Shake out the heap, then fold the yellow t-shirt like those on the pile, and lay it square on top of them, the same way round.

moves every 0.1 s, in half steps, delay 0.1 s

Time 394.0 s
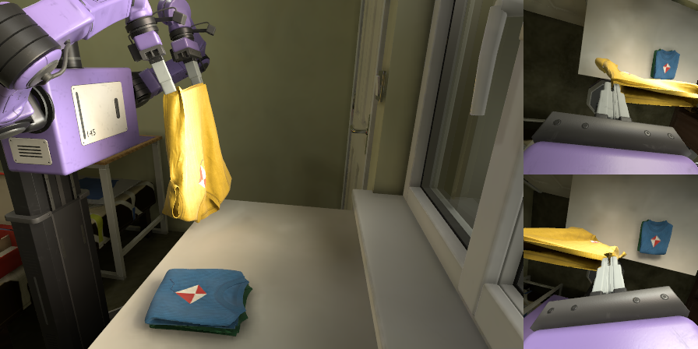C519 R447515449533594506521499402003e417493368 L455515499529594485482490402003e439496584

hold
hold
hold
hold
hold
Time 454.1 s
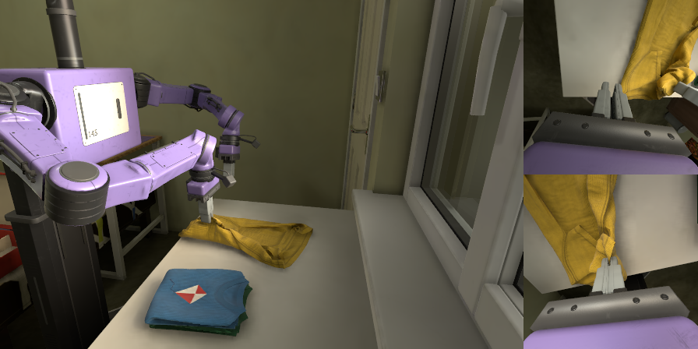C519 R464604453502600509469509405003e423550375 L475596503495597476480476405010e439531590

R495504462515470498500 L501524447503500499500
R497504463515474498500 L501526440
R495508465515474498500 L502528434
R497508466515476498500 L503530429503500499500
R496512467514476499500e460514474 L500534426503500499500e542528437
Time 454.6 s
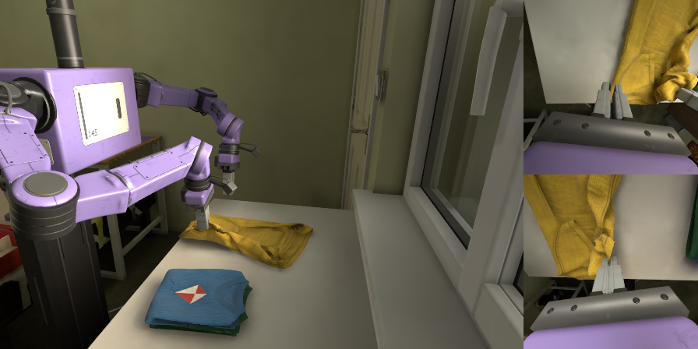C519 R464605445502598520490520403003e413552365 L476601491495597477480477405010e449535579

R498512468514476499500 L500536426e540530433
R498514468516476500500 L498538425503500499500e536532433
R498514468516476500500 L499540427504500498500
R500516469516476500500 L497542431505500499500
R498518473516476500500 L498546441507500497500
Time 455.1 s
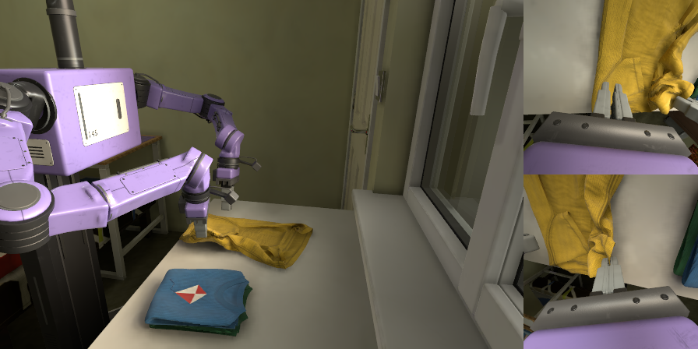C519 R463607439497595530506530405003e406554361 L476609477496598480480479404010e456541566

R499518474516476500500 L498550452
R499518478515480502500 L500550469504500498500
R500514484512486500500 L500544484e500524477
R501508491509492501500 L500530493e496520491
R499504497504496500500 L498516499
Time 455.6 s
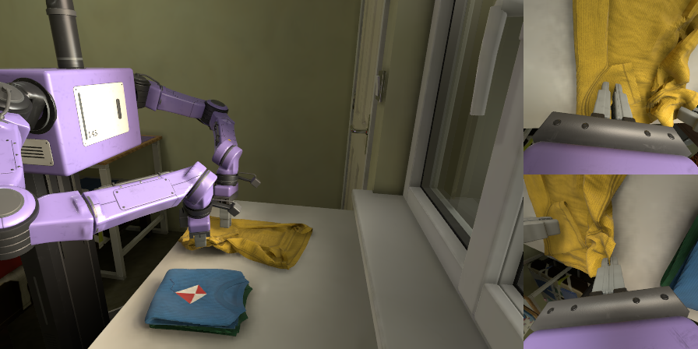C519 R463611434492592539519540410003e403555359 L476618469496598483480483404010e458545557

hold
hold
hold
R498500496500496500500 L500504500
R496498491502494501500
R493498484503490502500 L500506500
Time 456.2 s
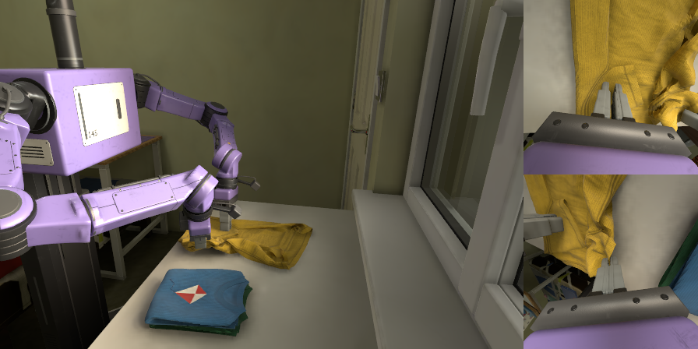C519 R463611434491591540520541411003e403555359 L476619469497599483480483404010e458546557

R492500479506488501500
R491500476506488501500
R489500475506488501500
R489500475506488501500
R491500476505488503500
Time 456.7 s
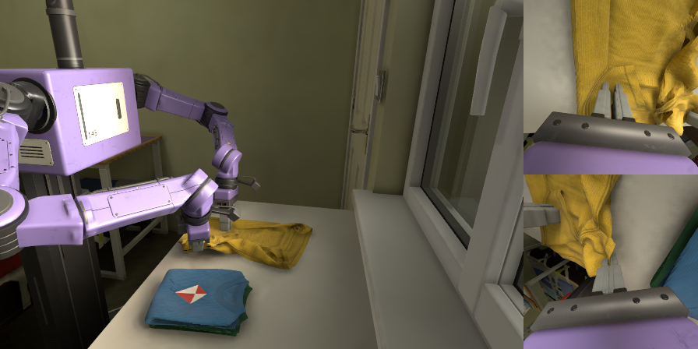C519 R461611430487590542527544414003e400554357 L476619469497599483480483404010e458546557

R492500479505490503500 L499506502
R494500483503492502500
R496500488
hold
hold
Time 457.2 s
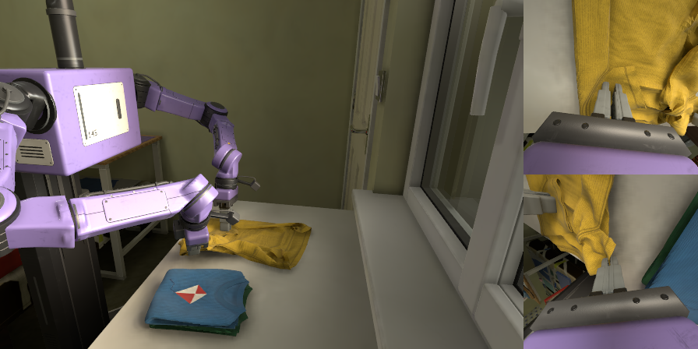C519 R460611426484588544531547417003e399554356 L476619469497598483480483404010e458546557

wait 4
R500498496
R501494491 L499508502
R499488486e491498495 L499510502
R497484482
R496482479
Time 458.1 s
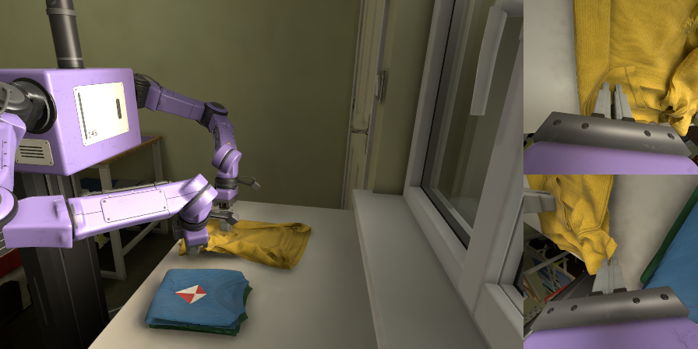C519 R459610425484588544531547417003e398553355 L476619469497598483480482404009e458546557

R495482476 L501510503
R497482475
R497484475
R495486476
R496490479
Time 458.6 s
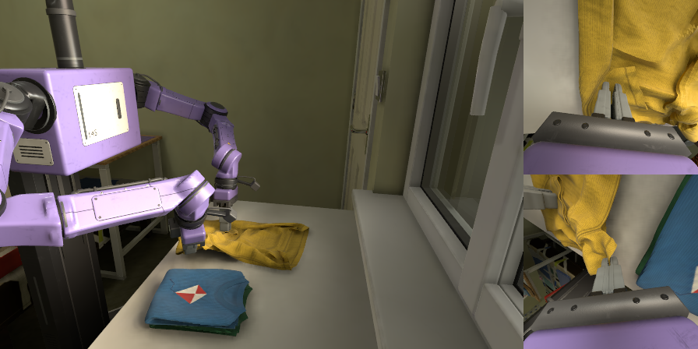C519 R458607421484588544531547418003e396551353 L476619468497598482480482404009e458546557

L501512505
R500496488
hold
hold
hold
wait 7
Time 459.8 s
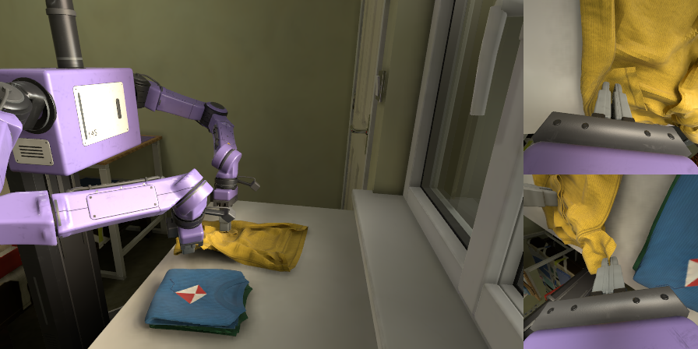C519 R458606420484588545531547418003e395550352 L476619468497598482480482404009e458546557

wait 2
R500500496
R504504505
R506510517 L501510505
R509516531 L501508505
R511520539 L501504505
R510518538e520520521 L500496507
R508516530 L501484510
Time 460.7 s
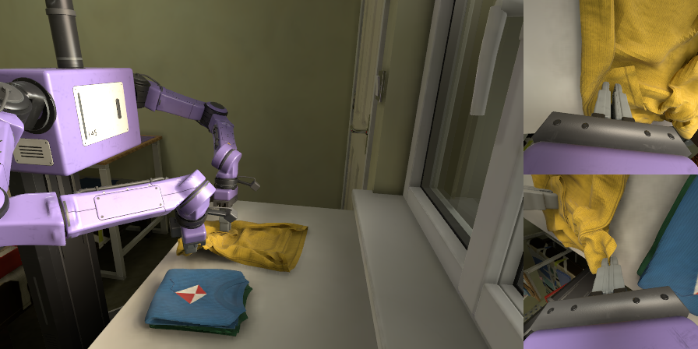C519 R459608425483588544531547417003e399553355 L476619468497598483480482404009e458546557

R506512522 L500466516
R502510515 L499450521
L498444527e496472535
R500504507 L498446531497500501500e491478539
L497454536495500501500
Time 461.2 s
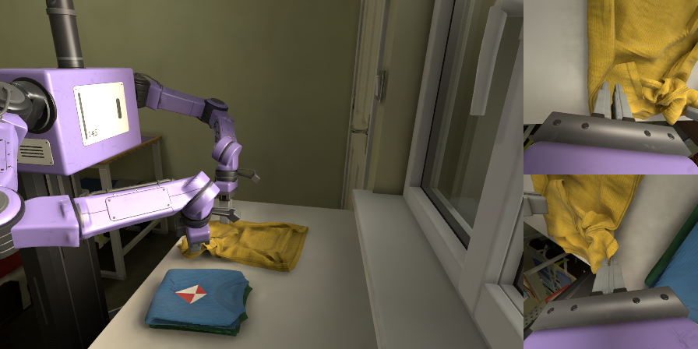C519 R460610428484588544531547417003e400554357 L476612472497598483480482404010e458541562

L496460537493500503500
L495466544492500502500
L493470547492500502500
L493474554492500502500
L492478556492500502500
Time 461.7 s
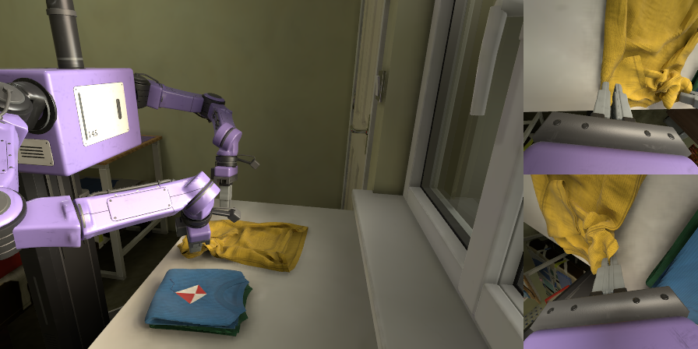C519 R460611429484588544531547417003e401555357 L475604480496597478480477405010e453537573

L494484552492500502500
L495490544493500503500
hold
L497498512497500501500
hold
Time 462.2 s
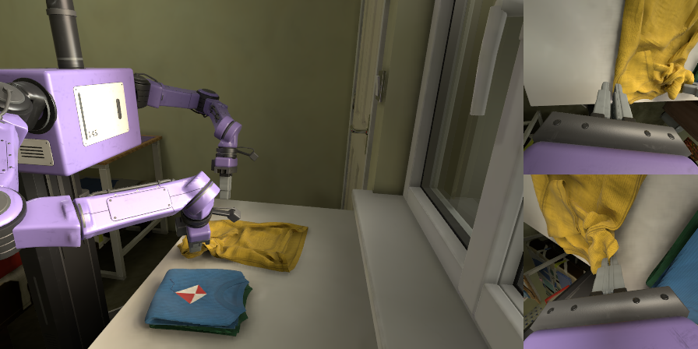C519 R460611429484588544531547417003e401555357 L474602489495596473481473406010e447535581

L499500502
hold
hold
R499498497508500502500
R498498496516500505500
R499496495521500508500
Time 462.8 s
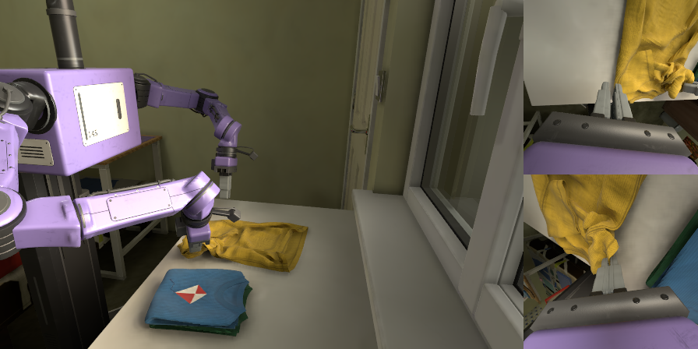C519 R460610429483588545531548418003e400555357 L474602489495596473481472406010e447535582

R499494495523500509500
hold
R499496497510500503500
hold
R500500500
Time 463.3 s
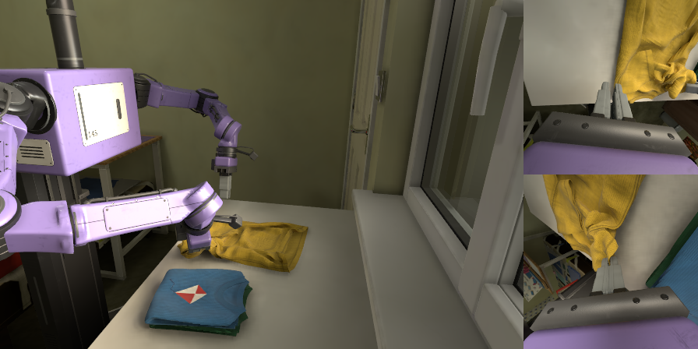C519 R460610428479581554528558424003e399555356 L474602489495596473481472406010e447535582

hold
hold
R500500500500500500519
hold
hold
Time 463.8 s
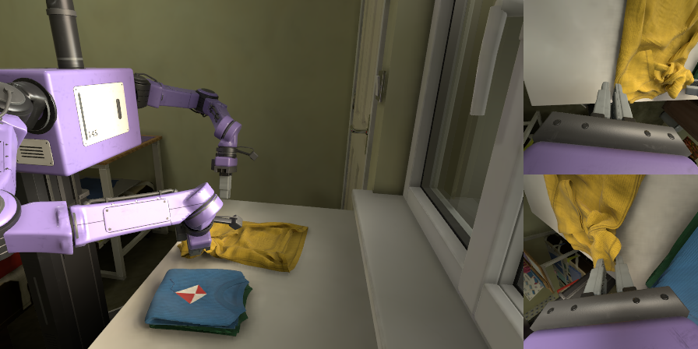C519 R460610428479581555528559424022e399555356 L474602489495596473481472406010e447535582

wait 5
R491500495
R482502491
R478504489
R479506492
R484510500
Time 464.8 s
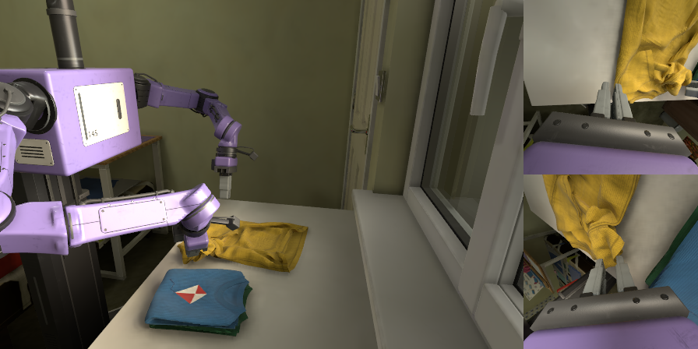C519 R458610427480581555528559424022e396555355 L474602489495596473481472406010e447535582

R490514506
R494512506
R497508505
hold
hold
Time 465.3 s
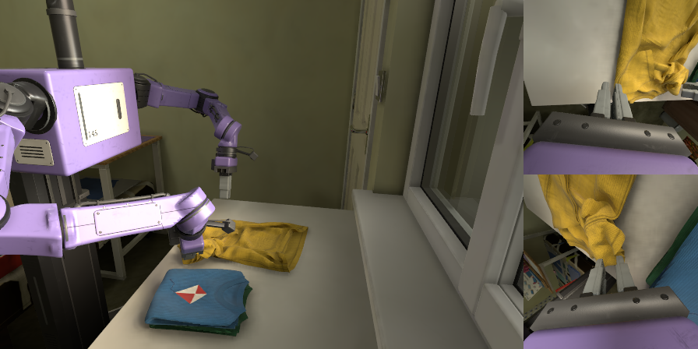C519 R456612427479581555528559424022e396555355 L474602489495596473481472406010e447535582

R500500500
hold
R501498498500500500510
R502494492
R505490487
R506488482
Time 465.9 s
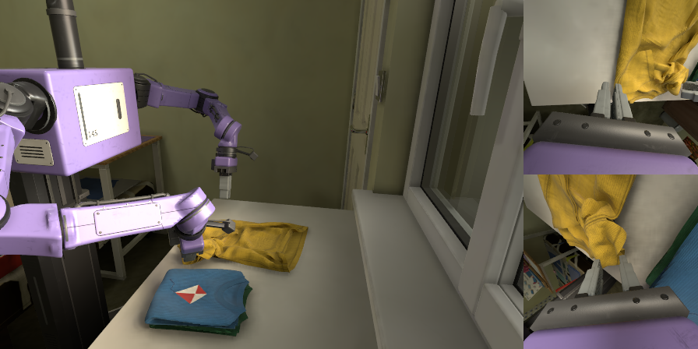C519 R456611426479581555528559424032e396555354 L474602489495596473481472406010e447535582

R507488481e495498497
R506490485 Le498506499
R502494492
hold
hold
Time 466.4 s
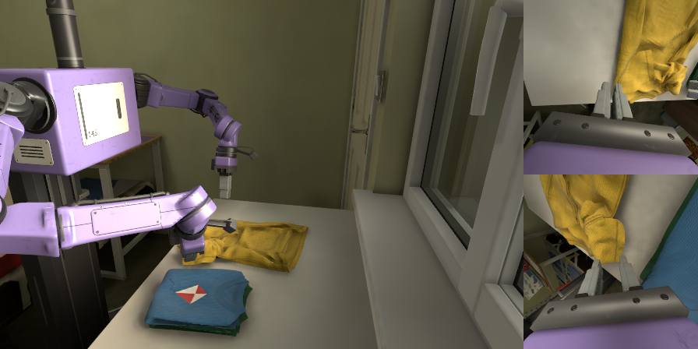C519 R457610424479581555528559424032e395554354 L474602489495596473480472406010e447536582

hold
R497500498494504499494
R492502498489506496500
R488504497479512492500
R484508495470514491500
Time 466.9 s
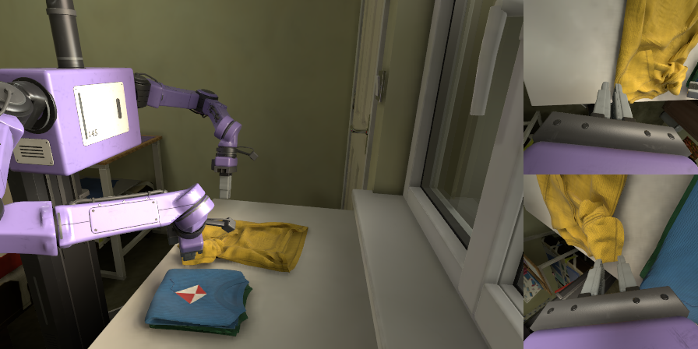C519 R456610424482584551527554420026e394553353 L474602489495596473481472406010e447536582

R484510495464518490500
R487512495462520489500
R492518498464520490500
R495526501466518491500e509508508
R497534505471514494500
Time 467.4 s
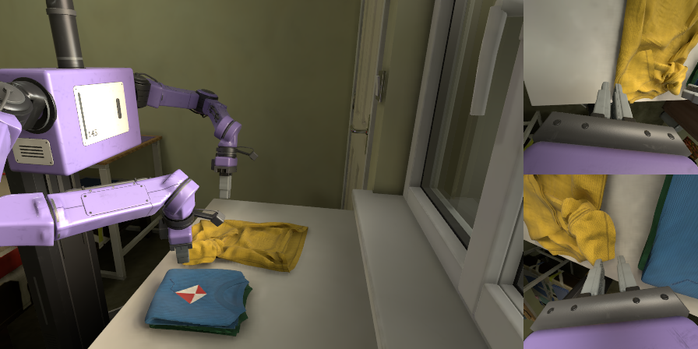C519 R454613423494595531519531407026e394551352 L474602489495596473481472406010e447536582

R498536508477512496500
R500534507485508498500
R499528506
hold
R499508502498500499500
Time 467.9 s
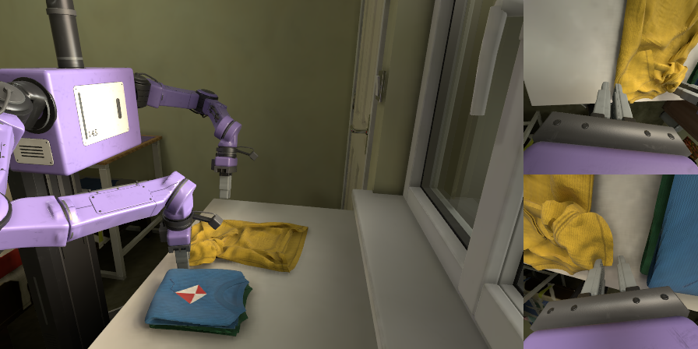C519 R453619424497598521514521403026e396554355 L474602489495596473481472406010e447536582

hold
hold
hold
R500502504500500500474
R499504509
R497504512
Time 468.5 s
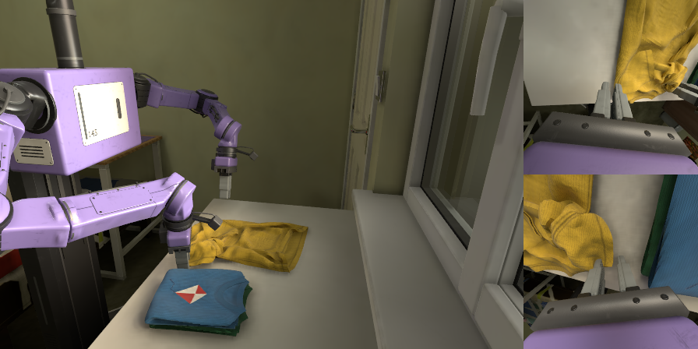C519 R453620425497598520514521403004e396554355 L474602489495596473481472406010e447536582

R497504512
R498504511
hold
hold
R499504502
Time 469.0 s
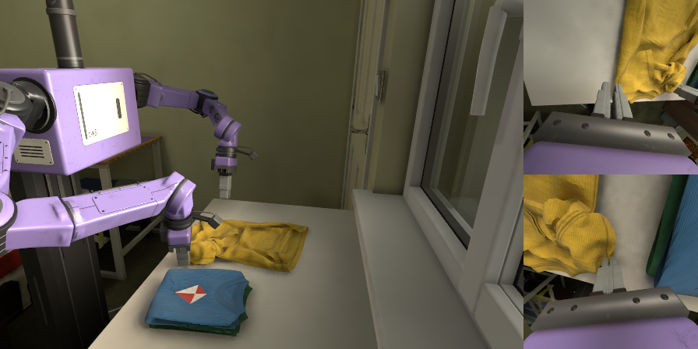C519 R453620426497598520514520403002e397555355 L473602489495596473481472406010e447536582

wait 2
R501494498503498502500
R502482497506496501500
R507466492511494502500e492490490
R509450489515492502500e489484487
R506440485519490504500e487480483
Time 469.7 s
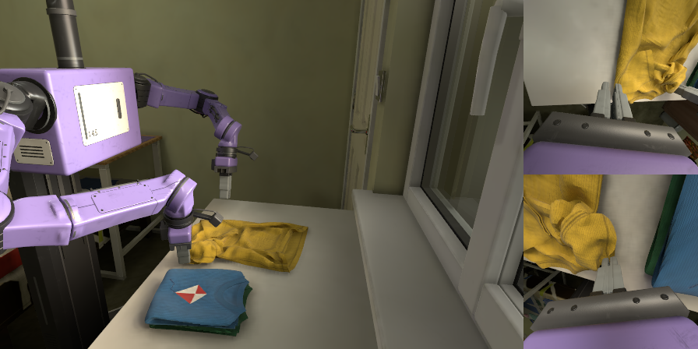C519 R454616425496597525517525405002e396553354 L474602489495596473481472406010e447536582

R504434486520488505500
R502434485523486504500
R502434485525486505500
R500444488522488506500
R499454490516490505500
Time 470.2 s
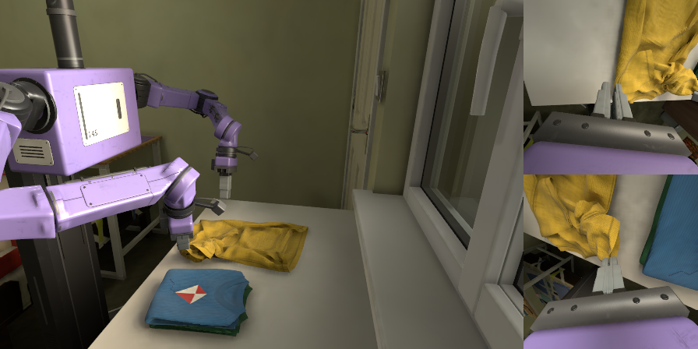C519 R455603423490592538524539411002e394548350 L474602489495596473481472406010e447536582

R499470495510494503500
hold
hold
hold
hold
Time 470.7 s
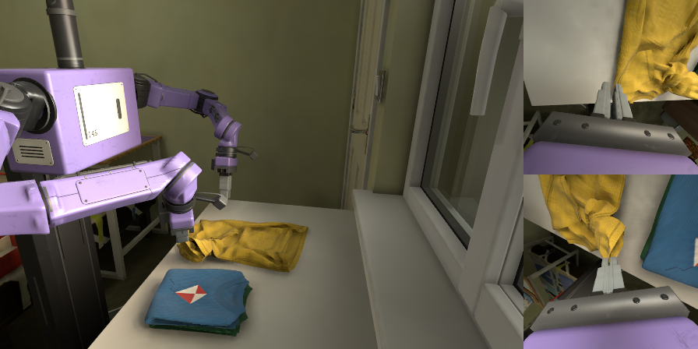C519 R455599422488590542525543414002e393547350 L474602489495596473481472406010e447536582

hold
R499494497503500499500 L498500487503494502516
R498486492504500500500 L495502474505488503500
R498476485506500501500 L491502453510478503500
R496468479508500502500 L488504439514470504500
R494464478510500503500e483488490 L486506429516464505500e550506420
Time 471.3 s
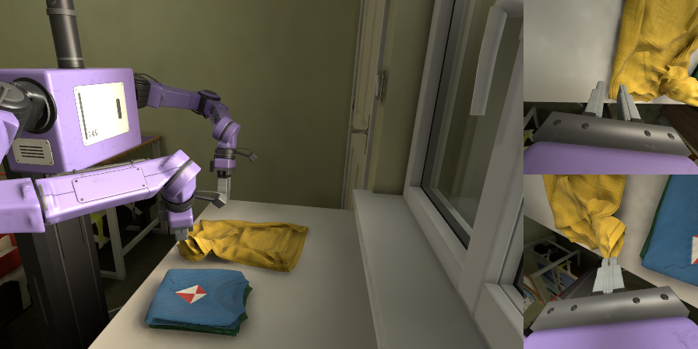C519 R454596420487589544525546415002e392545348 L472602483495597476490476403026e451536576

R494464478511498504500 L484508425517462503500e550508413
R495466481511498504500 L483510423517462503500e546506407
R495466481510500503500 L483512423515462502500e542502406
R496466484511500502500 L482514424515464502500e537502403
R496470484511500502500 L484516425513464501500e530504404
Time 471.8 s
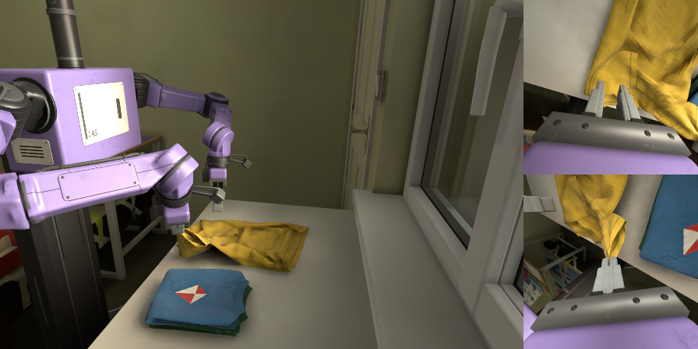C519 R453589416485585550524552418002e389542347 L470604468498599487516487402026e461537558

R497476486 L485514435513470501500
R499482490506500501500 L489512449509476501500
R499488495503500502500 L493508468507484500500
R499494497 L496504484503492499500
L499502495
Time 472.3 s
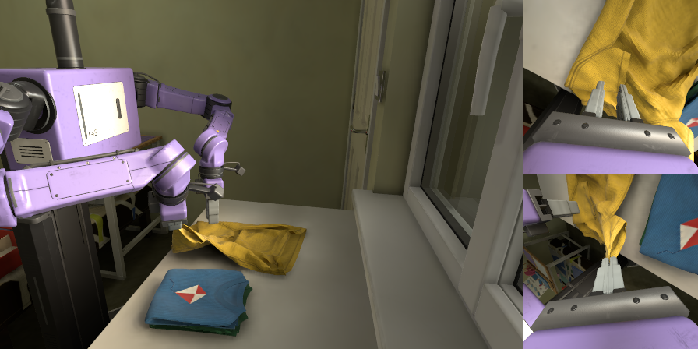C519 R453586414484583554524556420002e387541346 L467607459499600493531494405026e464537545

hold
hold
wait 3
L497500493500498500495
L493500484503496499500
L489504475505494499500
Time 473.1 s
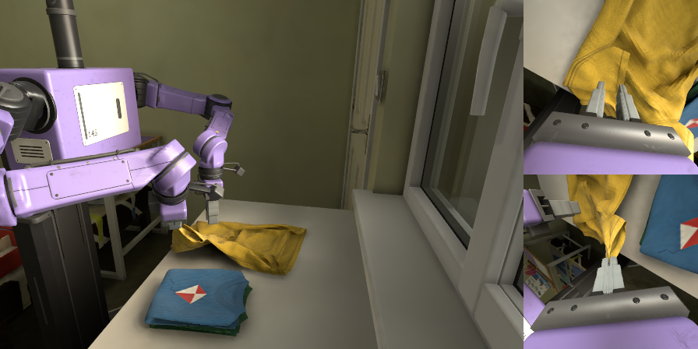C519 R453586414484583553523556420002e387541346 L467607458499600493532494405021e464537544

L486508468507492500500
L487514467508490498500
L486518468508488498500e501506452
L487522471e498512457
L488526477504494500500e496516467
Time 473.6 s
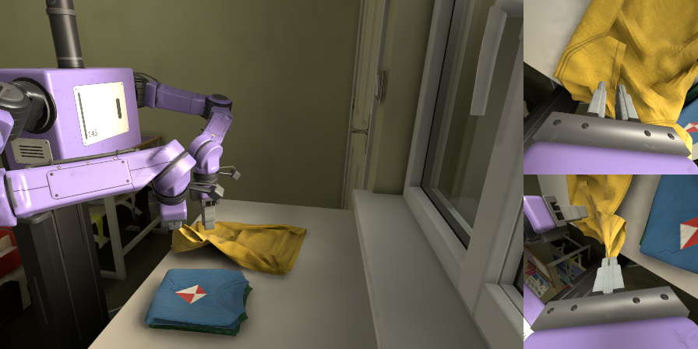C519 R453586414484583553523556420002e387541346 L465609452500600498538498407021e465537535

L491526483e496516472
L496524488e496514479
Le497510489
hold
L498502499
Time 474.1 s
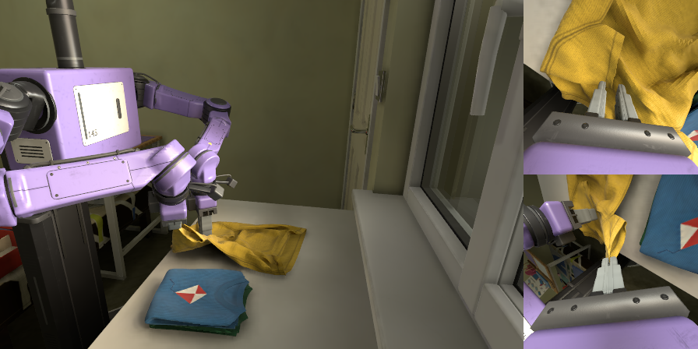C519 R453586414484583554523556420002e387541346 L464613449500600500539500408021e464540531

hold
hold
L500508500
L500516500
L501524498
L501524498
